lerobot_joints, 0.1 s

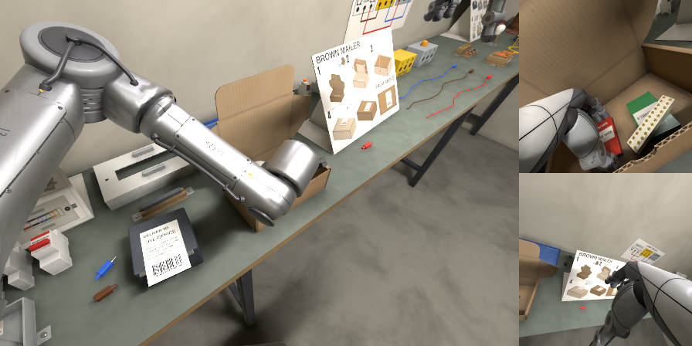R joints 73 83 -24 95 -95 101 -152, 551 -375 399, 0 0 -100, 100 0 0, 104, tips 9 -10 133, 25 112 135, 7 113 135, -11 113 131. L joints 98 22 -101 123 66 -95 155, 510 -47 20, 0 0 -100, -86 -52 0, 65, tips 11 -6 134, 25 -86 136, 7 -88 135, -11 -90 131. Torso joints 648. Base. Camera 135 -10 507, 68 -6 -73, -9 -100 0
{"right_j1.pos": 73.5, "right_j2.pos": 83.4, "right_j3.pos": -23.5, "right_j4.pos": 94.8, "right_j5.pos": -95.2, "right_j6.pos": 101.1, "right_j7.pos": -152.2, "right_grip.pos": 100, "right_thumb_x.pos": 8.8, "right_thumb_y.pos": -10.0, "right_thumb_z.pos": 133.1, "right_index_x.pos": 24.9, "right_index_y.pos": 112.2, "right_index_z.pos": 134.9, "right_middle_x.pos": 6.5, "right_middle_y.pos": 112.7, "right_middle_z.pos": 135.3, "right_ring_x.pos": -11.4, "right_ring_y.pos": 113.1, "right_ring_z.pos": 131.3, "left_j1.pos": 98.1, "left_j2.pos": 22.1, "left_j3.pos": -100.6, "left_j4.pos": 122.7, "left_j5.pos": 65.5, "left_j6.pos": -95.4, "left_j7.pos": 154.5, "left_grip.pos": 63, "left_thumb_x.pos": 11.2, "left_thumb_y.pos": -5.7, "left_thumb_z.pos": 134.2, "left_index_x.pos": 24.9, "left_index_y.pos": -85.7, "left_index_z.pos": 135.7, "left_middle_x.pos": 6.7, "left_middle_y.pos": -88.1, "left_middle_z.pos": 135.3, "left_ring_x.pos": -11.4, "left_ring_y.pos": -89.5, "left_ring_z.pos": 131.3, "t1.pos": 647.8, "forward.pos": 0.0, "left.pos": 0.0, "turn_left.pos": 0.0}

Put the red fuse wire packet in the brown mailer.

{"right_j1.pos": 73.5, "right_j2.pos": 83.4, "right_j3.pos": -23.5, "right_j4.pos": 94.8, "right_j5.pos": -95.2, "right_j6.pos": 101.1, "right_j7.pos": -152.2, "right_grip.pos": 100, "right_thumb_x.pos": 8.8, "right_thumb_y.pos": -9.9, "right_thumb_z.pos": 133.1, "right_index_x.pos": 24.9, "right_index_y.pos": 112.2, "right_index_z.pos": 134.9, "right_middle_x.pos": 6.5, "right_middle_y.pos": 112.7, "right_middle_z.pos": 135.4, "right_ring_x.pos": -11.4, "right_ring_y.pos": 113.0, "right_ring_z.pos": 131.4, "left_j1.pos": 98.0, "left_j2.pos": 22.1, "left_j3.pos": -100.6, "left_j4.pos": 122.4, "left_j5.pos": 65.4, "left_j6.pos": -95.2, "left_j7.pos": 154.4, "left_grip.pos": 48, "left_thumb_x.pos": 10.2, "left_thumb_y.pos": -17.7, "left_thumb_z.pos": 133.2, "left_index_x.pos": 24.7, "left_index_y.pos": -78.8, "left_index_z.pos": 134.5, "left_middle_x.pos": 6.5, "left_middle_y.pos": -84.9, "left_middle_z.pos": 134.3, "left_ring_x.pos": -11.4, "left_ring_y.pos": -88.9, "left_ring_z.pos": 131.3, "t1.pos": 647.7, "forward.pos": 0.0, "left.pos": -0.2, "turn_left.pos": 0.0}
